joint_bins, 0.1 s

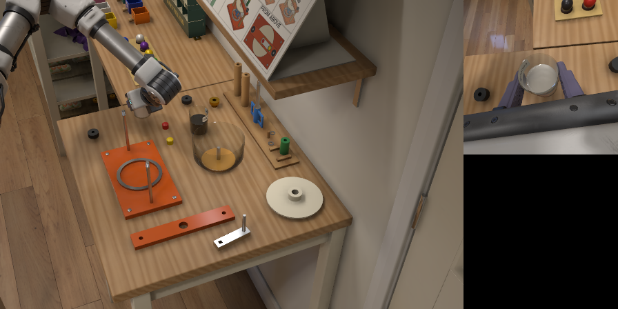R joints -59 110 116 118 106 102 25, 641 222 73, -9 75 -66, 99 14 2, 50. Torso joints 665. Base. Camera 347 -1037 1028, 30 68 -67, 92 -40 2

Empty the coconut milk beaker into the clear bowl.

135 130 123 128 126 129 127 93 128 128 128 128
